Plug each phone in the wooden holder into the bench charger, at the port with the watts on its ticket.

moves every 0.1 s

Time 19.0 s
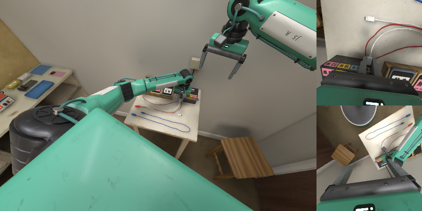C554 R555579346499600500417499555110e613545276 L537673385500600499404500526015e452613351

L500499498
L500499497
L500498497
hold
L500498497
hold
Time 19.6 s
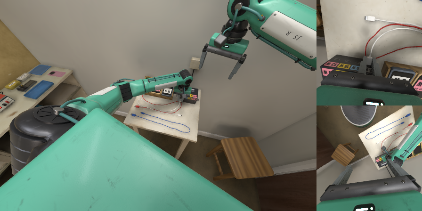C554 R555579346499600500417499555110e612544275 L537673384501600501403500526015e450613350

L500498497500500500510
L500498497500500500507
hold
hold
hold
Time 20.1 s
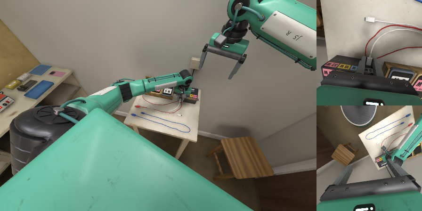C554 R555579346499600500417499555110e612544275 L537673384501600501403500526022e450614350

hold
hold
L500499498
hold
L500498498
L499491497500501500500
